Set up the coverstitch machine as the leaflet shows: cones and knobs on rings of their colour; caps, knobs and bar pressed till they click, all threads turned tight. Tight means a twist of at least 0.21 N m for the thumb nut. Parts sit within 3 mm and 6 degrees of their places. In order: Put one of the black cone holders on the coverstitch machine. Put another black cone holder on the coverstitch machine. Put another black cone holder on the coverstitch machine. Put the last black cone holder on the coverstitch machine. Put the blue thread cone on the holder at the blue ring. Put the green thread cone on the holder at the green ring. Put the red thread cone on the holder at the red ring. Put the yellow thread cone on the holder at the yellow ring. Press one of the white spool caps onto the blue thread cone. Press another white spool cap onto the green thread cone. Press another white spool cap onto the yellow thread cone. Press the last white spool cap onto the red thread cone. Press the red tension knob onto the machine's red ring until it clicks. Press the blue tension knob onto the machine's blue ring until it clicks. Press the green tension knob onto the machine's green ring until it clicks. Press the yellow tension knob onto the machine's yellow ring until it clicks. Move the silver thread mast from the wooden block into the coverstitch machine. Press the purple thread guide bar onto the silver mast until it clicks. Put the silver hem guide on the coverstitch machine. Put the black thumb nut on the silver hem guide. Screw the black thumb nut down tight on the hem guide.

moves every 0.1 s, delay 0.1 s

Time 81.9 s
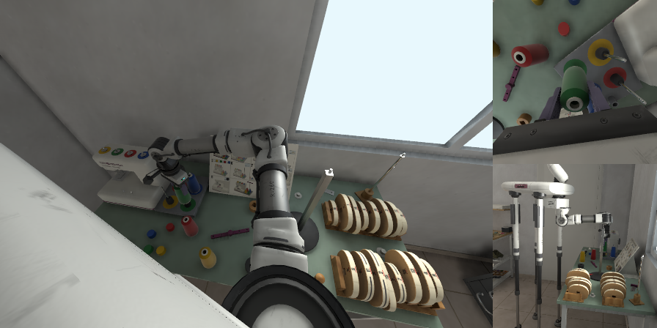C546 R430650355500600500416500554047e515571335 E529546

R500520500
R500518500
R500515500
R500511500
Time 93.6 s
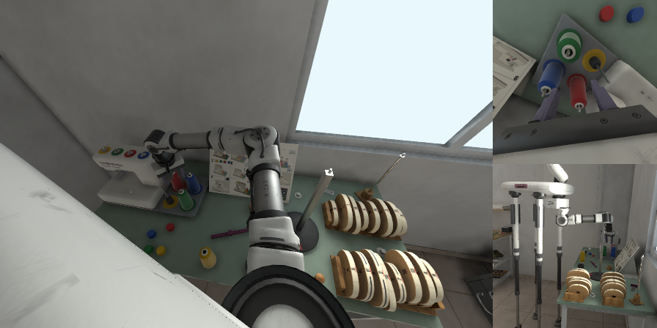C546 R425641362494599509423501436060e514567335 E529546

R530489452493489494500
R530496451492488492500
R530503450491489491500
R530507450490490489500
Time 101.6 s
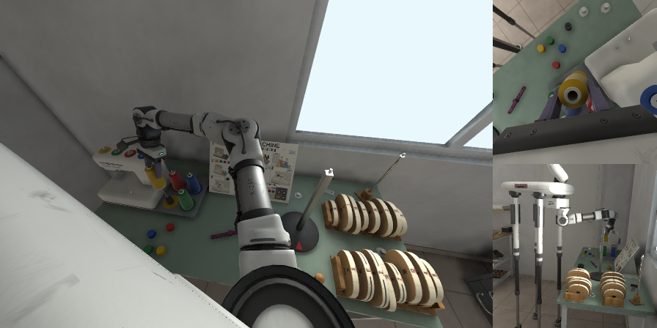C546 R408626359483595474416500554046e498564334 E529546

R500535500501500501500
R500539500e499517502
R500539500e498517501
R500535500e496517501
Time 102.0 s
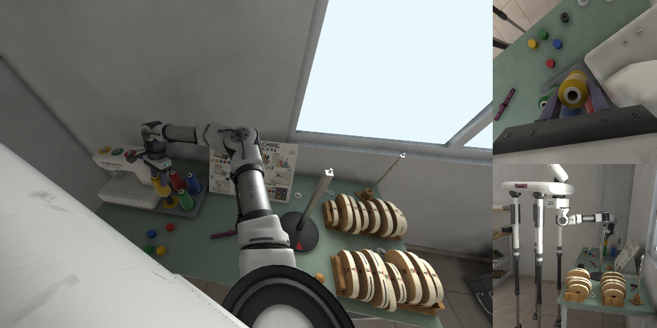C546 R408643359482595475416499554046e498571334 E529546

R500529499
R500523500
R500520500
R500519500
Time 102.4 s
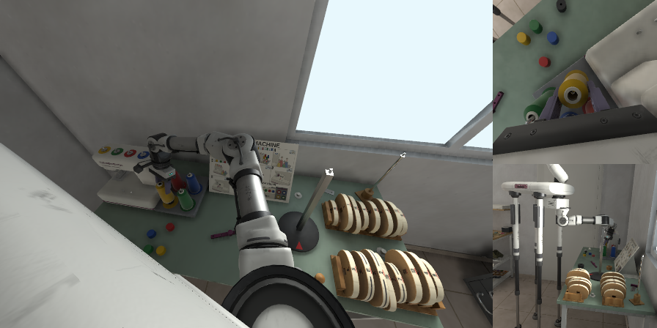C546 R408654359482595475416498554046e497577335 E529546

R500515500
R500511500
hold
hold
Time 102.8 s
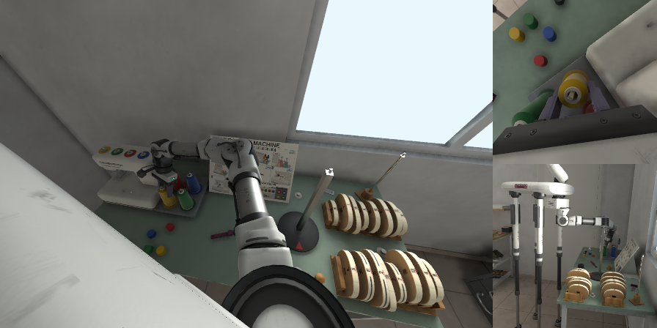C546 R408659359482595475416498554046e496580334 E529546

hold
hold
R500500499
R500500499500500500514
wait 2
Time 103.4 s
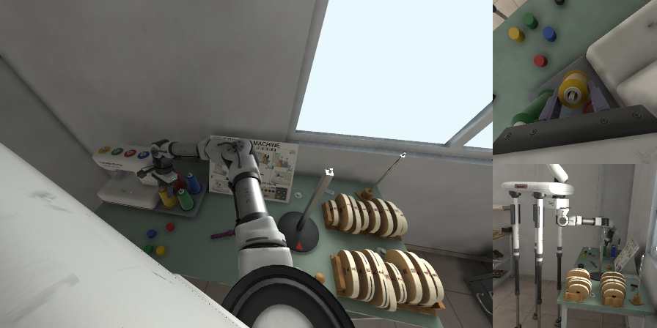C546 R408659359482595475416498554046e496580334 E529546

hold
hold
hold
hold
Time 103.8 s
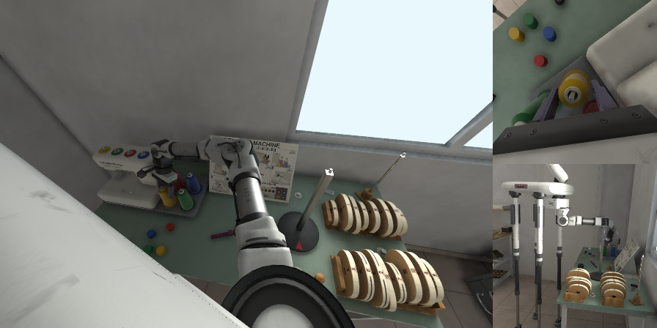C546 R408659359482595475416498554060e496580334 E529546

hold
R500487500
R501473500500499500500
R506464501
R512462501500500500500
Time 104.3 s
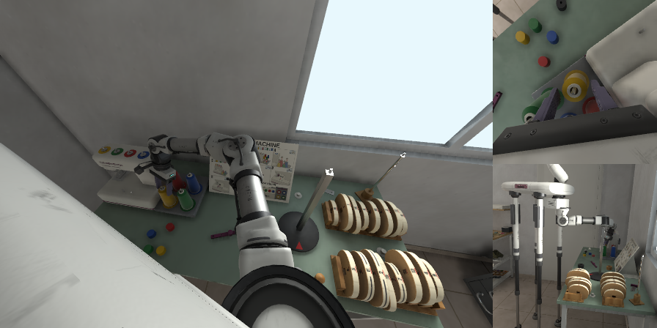C546 R408651359482595475415498553060e497577335 E529546

R521461502500503500500
R530464502500506499500
R538468503500509499500e539473497
R544472504500511499500e546473493
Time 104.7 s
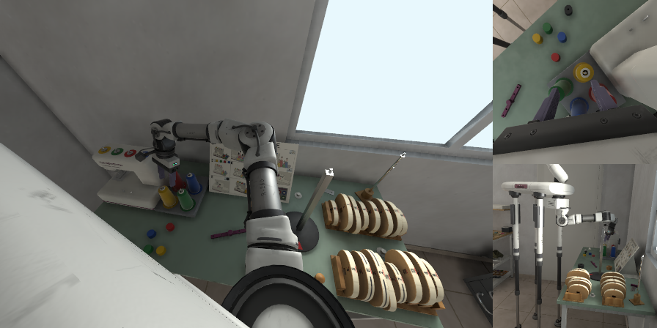C546 R419635359481595477419498559060e508567335 E529546

R548477504501512499500e548476490
R550481504500512499500e548480487
R551484504500513499500
R551487505501514499474
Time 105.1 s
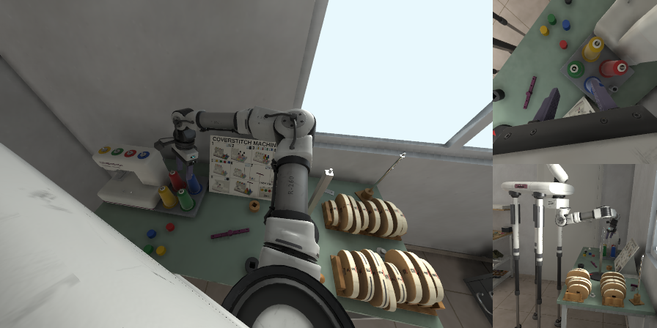C546 R443625361478596482433498574060e534554329 E529546

R552488505501514498500
R553489504501514497500
R553489504502513495500e537492478
R554489505503511493500e534497479
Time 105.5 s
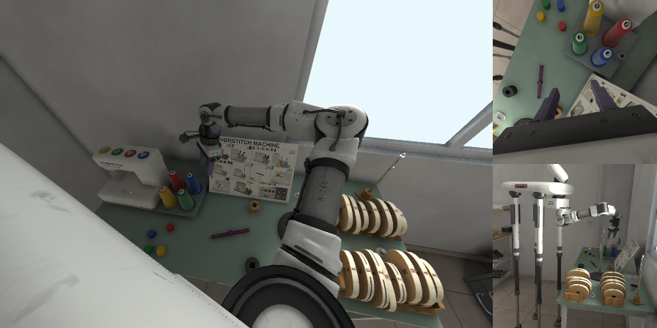C546 R466620363479597490450498587046e552548319 E529546

R554489505502508494500e533504480
R553488505501507495500e531502478
R553488505501506497500
R553487506501505498500
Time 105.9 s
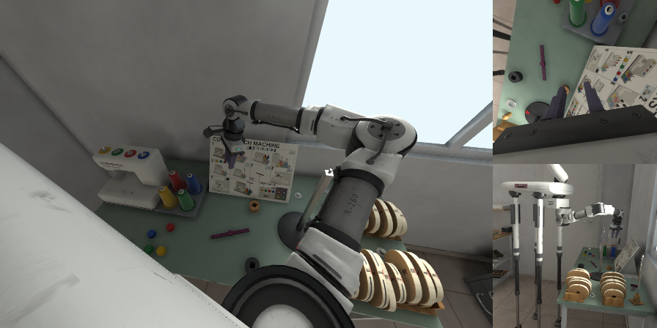C546 R487615365485599494460499592034e563549312 E529546

R552487506500505498500
R552488506500505498500e521502478
R552489505500505498500e522510479
R553490505500505498500e520508479
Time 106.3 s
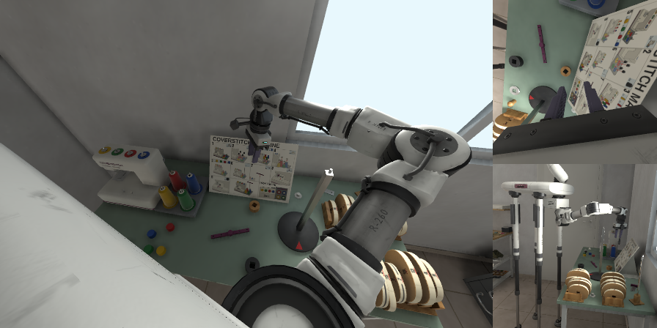C546 R513609367487599496468500595034e576549299 E529546

R554494505500505499500e517503479
R554499505500505499500
R553505505500505498500
R551512505500504498500
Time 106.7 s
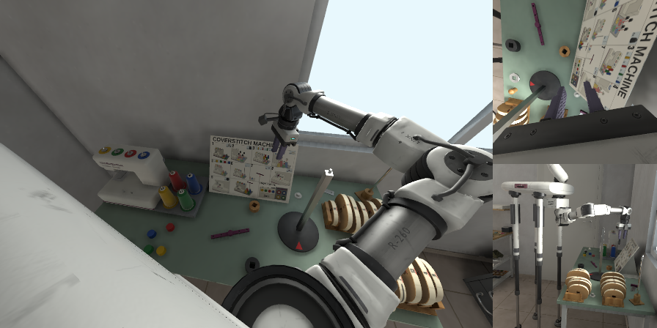C546 R537608369489599497475500597034e583551290 E529546

R548520505500503499500
R544527505500503499500
R538535504
R532542503501502499500
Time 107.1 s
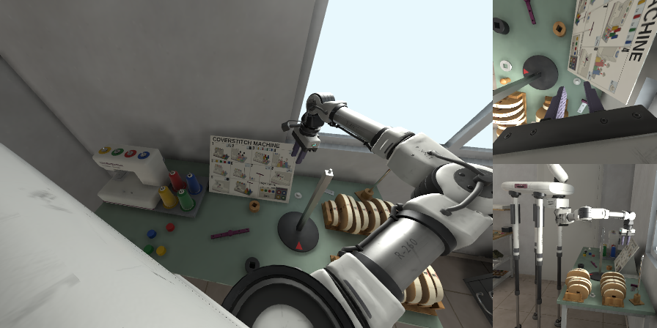C546 R556620371489599497479501598034e587558286 E529546

R526547502
R521549502
R516551502
R511552501
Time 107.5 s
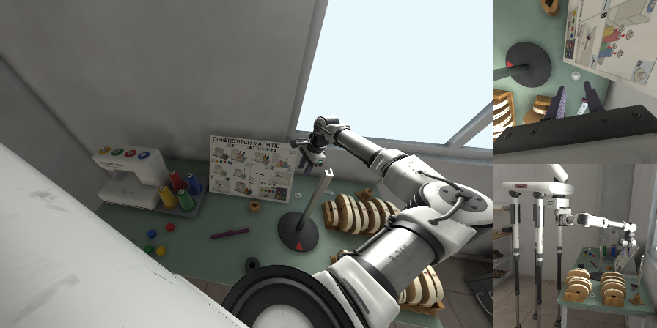C546 R566641372490599498480500598034e589570286 E529546

R508553501
R506553501500499500500
R504551500
R502546500501499499500
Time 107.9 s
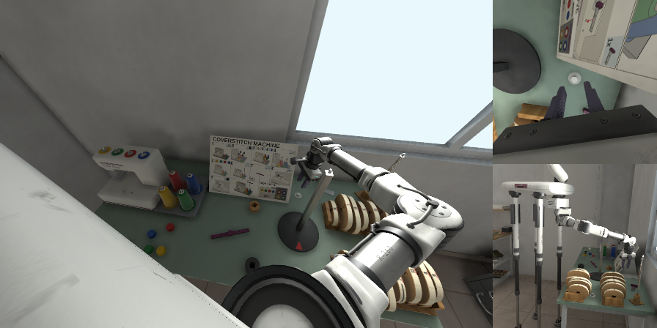C546 R569664372490599497479501598034e588582288 E529546

R500530500
R500513500
R500503500500500500500
hold
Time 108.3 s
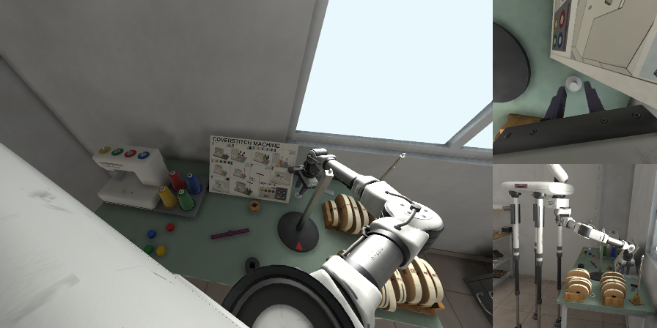C546 R569673372491600498479500598034e587587289 E529546

hold
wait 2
R503509498
R505518497
R504520498500500501500
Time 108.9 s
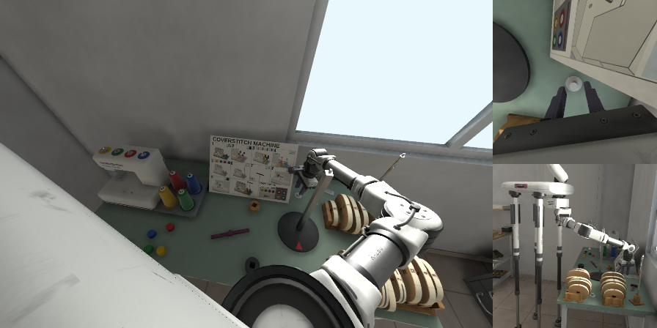C546 R570675372491600498479500598034e587589289 E529546

R501515499
R500508500
hold
hold
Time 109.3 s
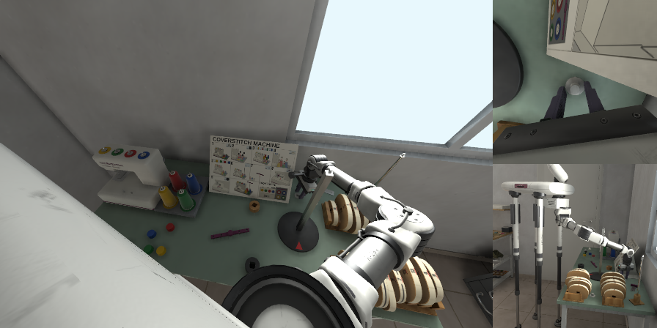C546 R571681371490599498479500598034e587591289 E529546

R499500500500500500466
hold
hold
hold
hold
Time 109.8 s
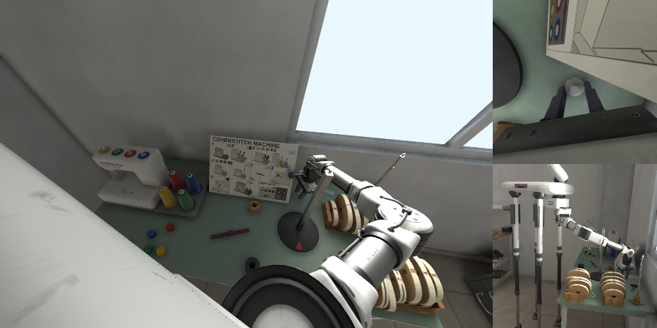C546 R570681371490599498478500598028e587591289 E529546

hold
hold
hold
R501486500
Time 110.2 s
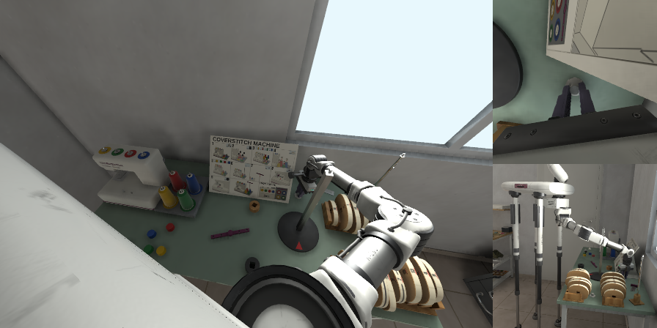C546 R570681371490599498479500598017e587591289 E529546

R501471500
R499458500
R496450500
R493446500
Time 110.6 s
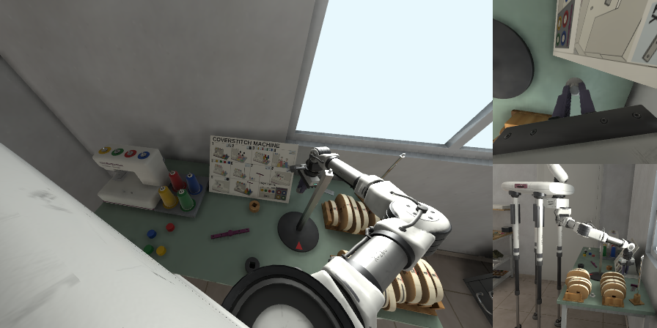C546 R570664372490599498479499598017e589582287 E529546

R488447500
R481449501499499500500
R475452502
R467458502
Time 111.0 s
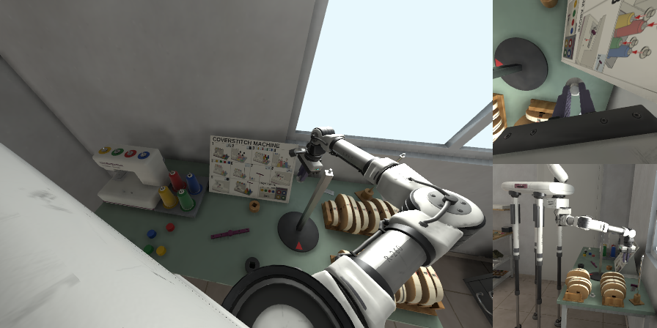C546 R562641372490599498478500598017e589569287 E529546

R460463502
R455470503
R451476503
R449481503
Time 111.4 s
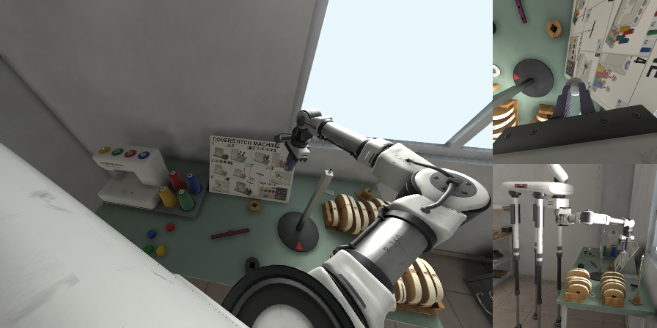C546 R542628373490599498478500598017e584562292 E529546

R448485503
R447488503500501500500
R446489503
R446491503500500500500
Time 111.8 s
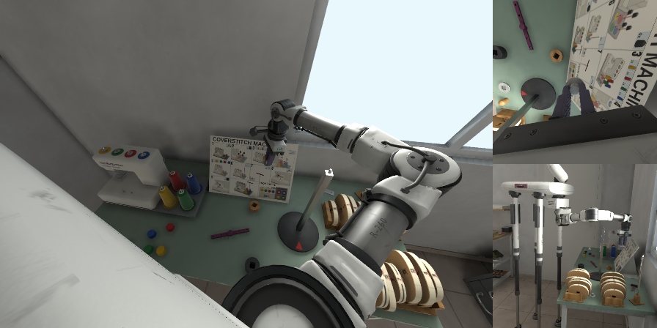C546 R519622375490599498479500598017e576558302 E529546

R446492502
R445493502
R445494503
R445495503
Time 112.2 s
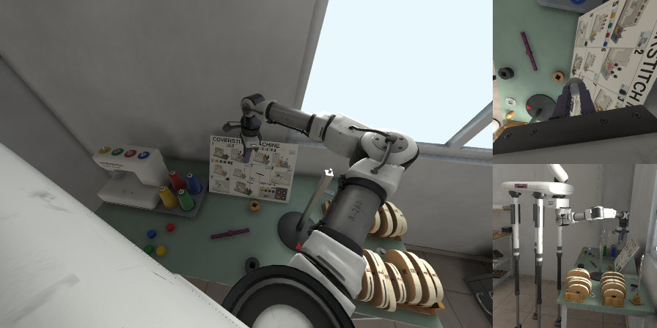C546 R495619376490600498478500598017e564556313 E529546

R446497502
R446502502500500500500
R446508502
R447514502
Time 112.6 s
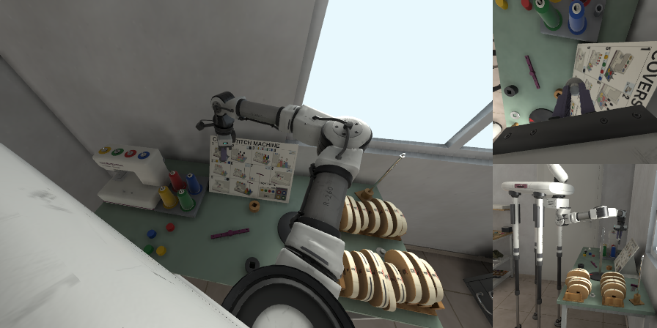C546 R471619377491600497479500598017e548556324 E529546

R448518502
R450522501
R451525501
R454526501
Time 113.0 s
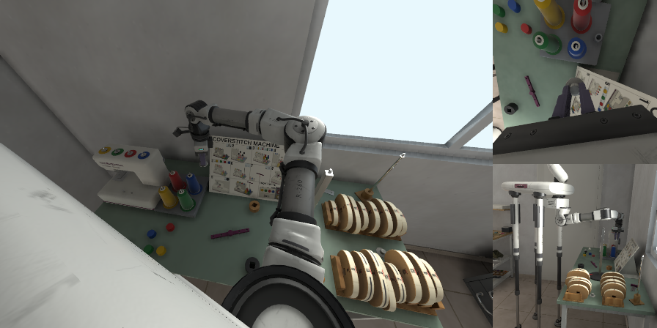C546 R449628378490600497479500598017e530562331 E529546

R460525501
R472519501
R483513500
R492506500
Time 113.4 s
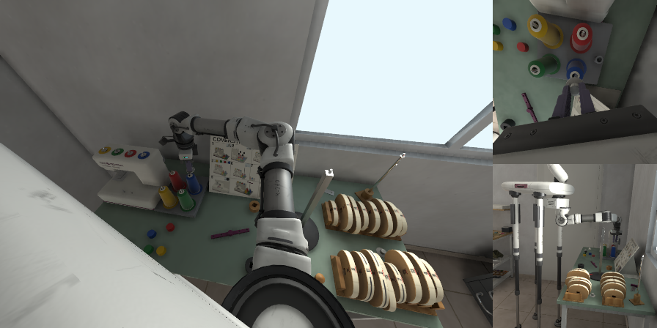C546 R435637378490600498479500598017e518567334 E529546

R497503500500500500500
hold
hold
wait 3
R500505500500500502500
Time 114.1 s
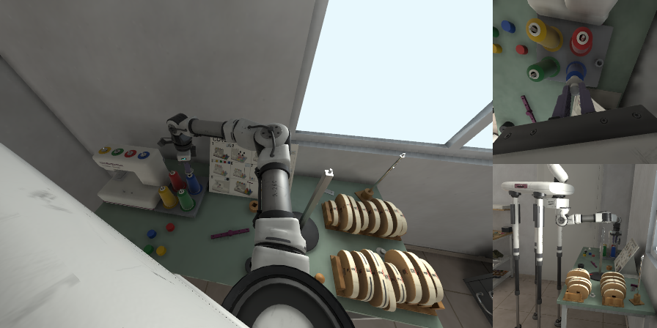C546 R435638378490600498479500598017e517568334 E529546

R500510500499500503500
R500511500
R500509501500500501500
R500510500
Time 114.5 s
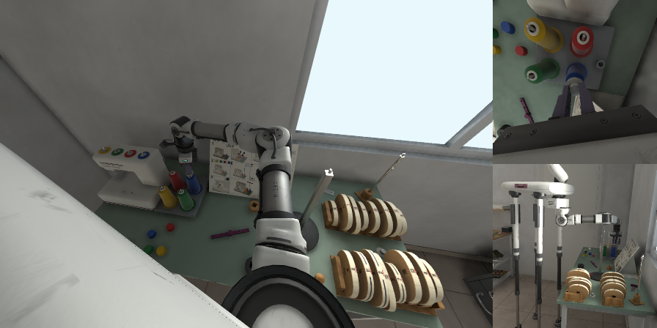C546 R435641378488599497479500598017e518570334 E529546

R500511500
R500512500
R499510500
R500510500
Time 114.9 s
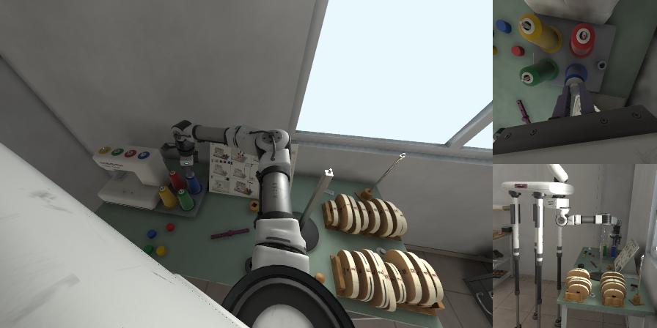C546 R434645378487599497479500598017e518572335 E529546

R500509500
R500503500
R501497500
R501496500
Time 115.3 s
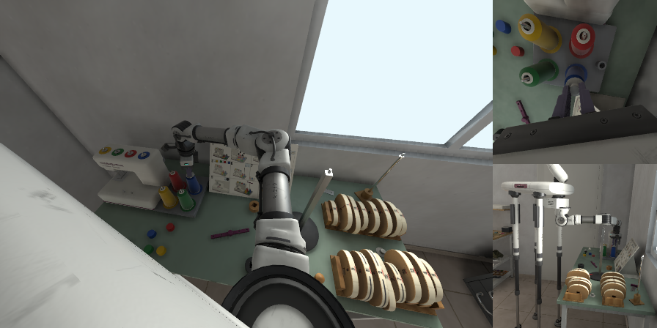C546 R434645378487599497479500598017e519572335 E529546

hold
hold
R500496500500500499514
hold
R500496500500500500500
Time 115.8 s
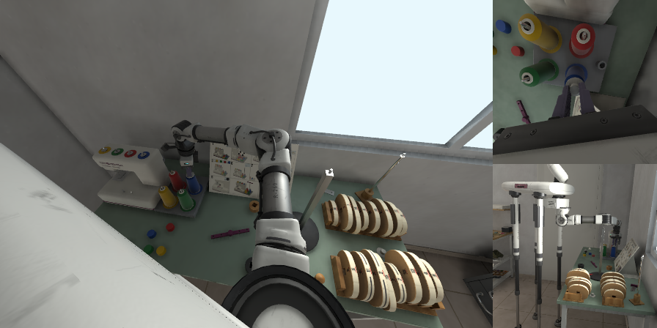C546 R435645378487599497479500598017e518572334 E529546

R501497500
hold
R500501500
hold
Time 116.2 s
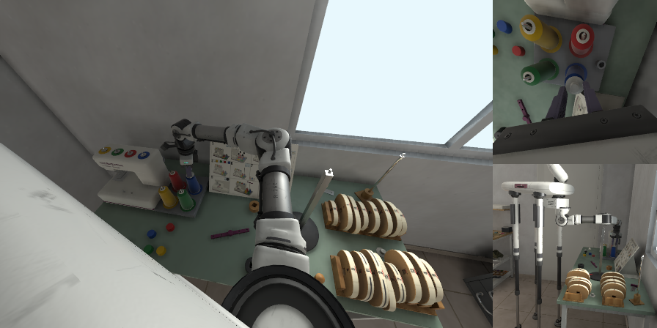C546 R435644378487599497479500598031e518571335 E529546

hold
R500491500
R501481500500502500500e503486498
R507481499500508500500
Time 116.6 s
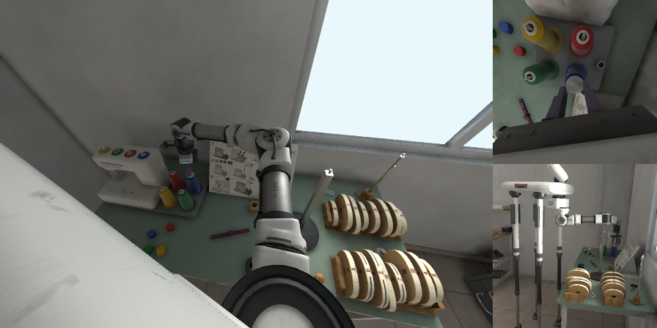C546 R435640378487599497480500598031e519569334 E529546

R515486498500514500500
R523487497500517500500
R529485496500518499500
R532485495500519499500
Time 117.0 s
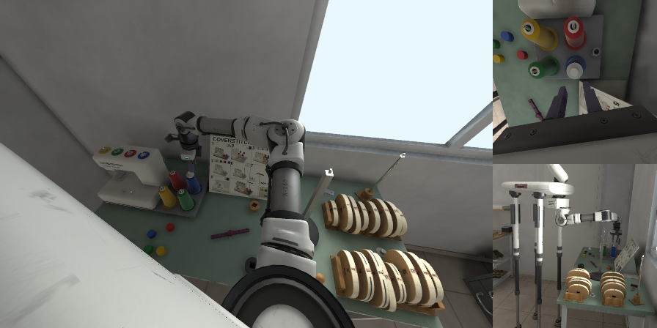C546 R444633377487599501504500600031e528562332 E529546

R534484495499519500500
R536484495499519500500
R536484495500519499500
R536484494500519499500
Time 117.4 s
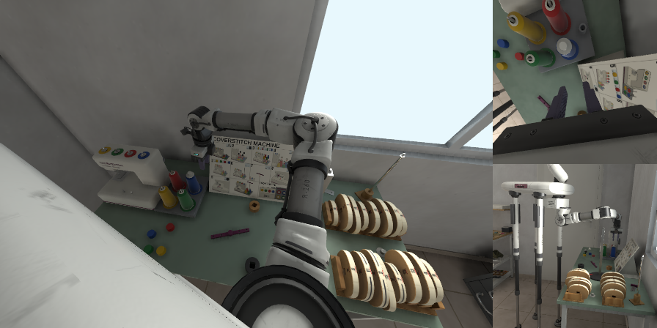C546 R459626374488599505533499595031e542554326 E529546

R537485494499519500500
R537485494499519500500
R537485495499519499500e528496482
R537484495499519499500e528498481
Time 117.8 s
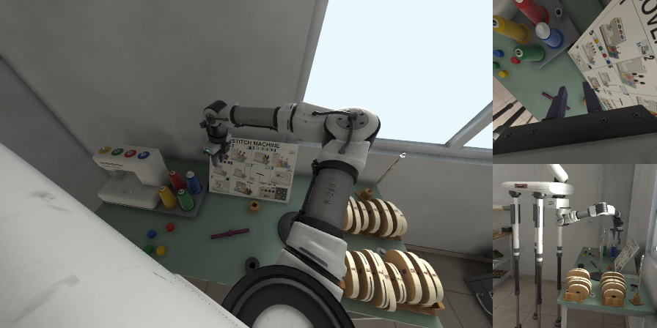C546 R476619372490599507559500581031e555549317 E529546

R537485495499519499500e527501481
R537485494500519499500e526502480
R536486494500519500500e524499479
R536486495499519500500
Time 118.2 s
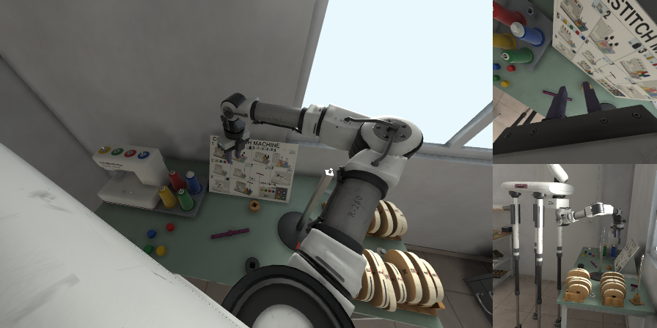C546 R492613369493599509579500561031e567549308 E529546

R536486495499519499500e519496479
R535486495499519499500e519503481
R535486495499519500500e517500480
R534486495499519500500e514492478
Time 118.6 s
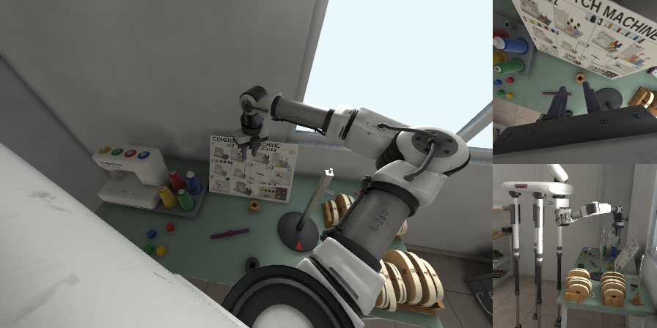C546 R507607367496599510594500535031e575548299 E529546

R533487494499519499500e514499481
R533487495499519499500e515507483
R532488496499519500500e512502483
R531488496499519500500e509493481
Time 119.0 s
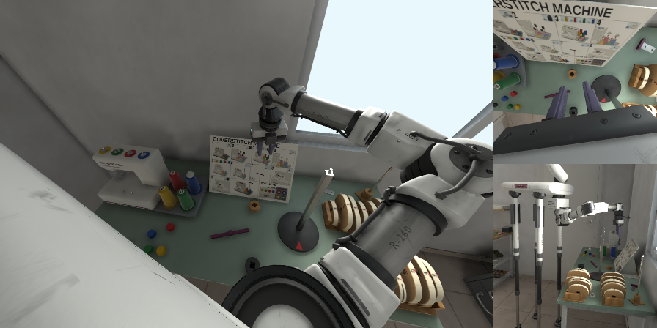C546 R522601364499600509600500507031e581548290 E529546

R529488495500519499500e507491482
R526490496500517499500
R521492497499514500500
R512496498499508500500
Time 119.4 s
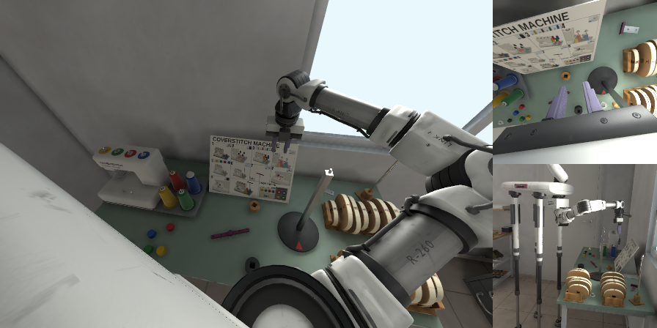C546 R533596363502600509598500481031e584545284 E529546

hold
hold
hold
B500502500
B502509500
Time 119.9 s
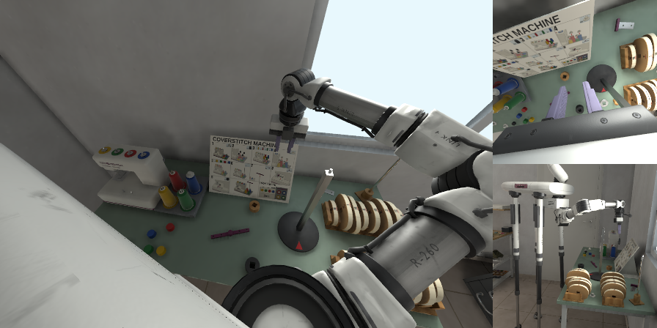C546 R534596362502600509598500479031e584545283 E529546

B504517500
B506526500
B507532500
B508535500
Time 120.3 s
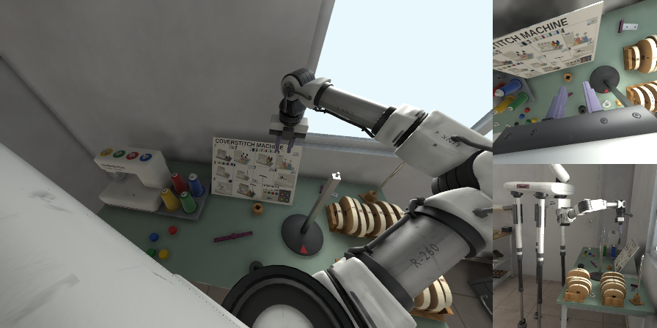C546 R534596362502600509598500479031e582545285 E529546

B508535501
B508533501
B507529500
B505523500
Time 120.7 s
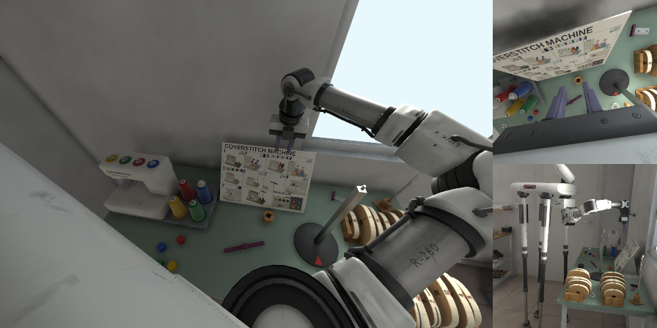C546 R534596362502600509598500479031e583544284 E529546

B503515500
R501499499
hold
hold
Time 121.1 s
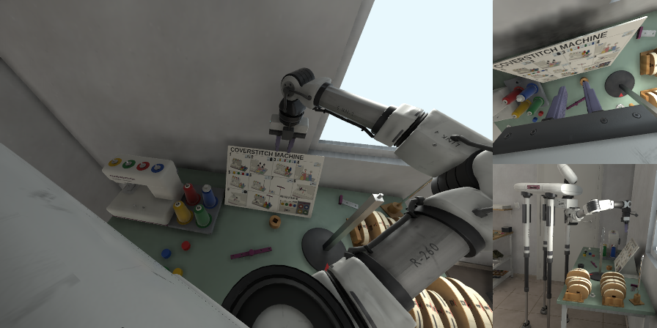C546 R534596362502600509598500479031e584544283 E529546

hold
hold
hold
hold
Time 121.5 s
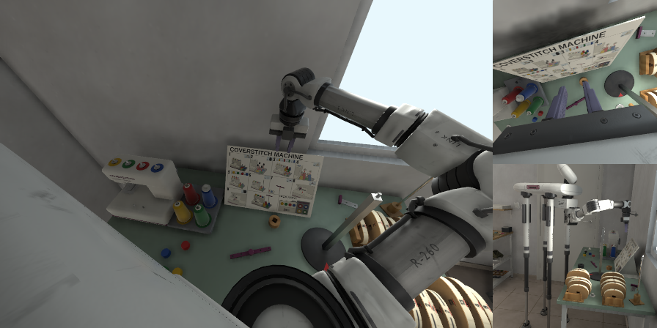C546 R534596362502600509598500479031e584544283 E529546

R503501498500505500500e503508500
R507503496500510500500e507514498
R514507492500514500500e509511491
R519509488500517500500
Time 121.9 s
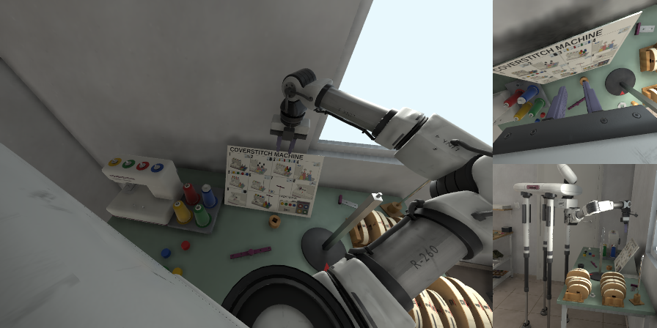C546 R536597361503600509595500469031e586548281 E529546

R522511486499519500500
R525511485499519500500
R527512484500519500500
R528513483500519500500
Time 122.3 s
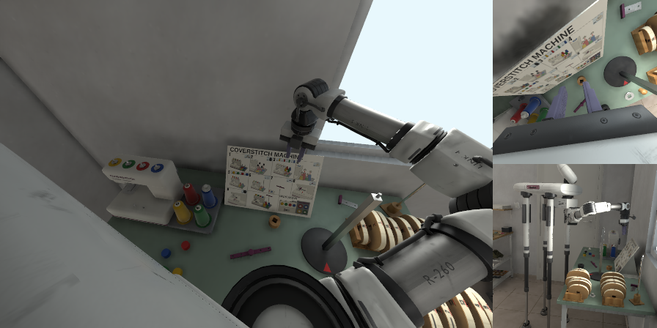C546 R547602355505600507583500444031e590549272 E529546

R528514482500519500500
R529514482500519500500
R531514481499519500500
R533515480499519501500
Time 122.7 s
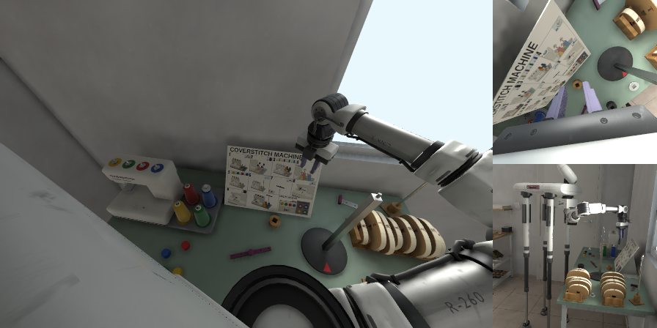C546 R559608347507600505563500422031e594550260 E529546

R534516479500519501500
R534516479500519500500
R535516479500518500500e504509473
R535517478499518500500
